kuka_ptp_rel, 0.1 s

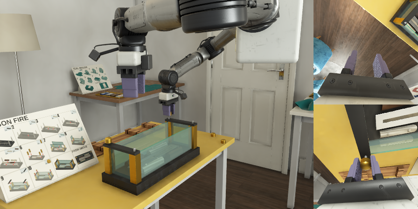R joints 51 57 -87 110 59 -71 79, 403 -292 996, 0 0 -100, 37 93 0, 26. L joints 78 82 -84 135 85 -87 53, 340 360 1228, 0 0 -100, -1 -100 0, 44. Torso joints 577. Base. Camera 74 1080 1369, 27 -94 -23, -96 -27 -3

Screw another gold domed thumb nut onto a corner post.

R: PTP_REL {A1 -0.19, A2 0.02, A3 -0.04, A4 -0.24, A5 -0.11, A6 0.27, A7 -0.16}
R: GRIP(0.0)
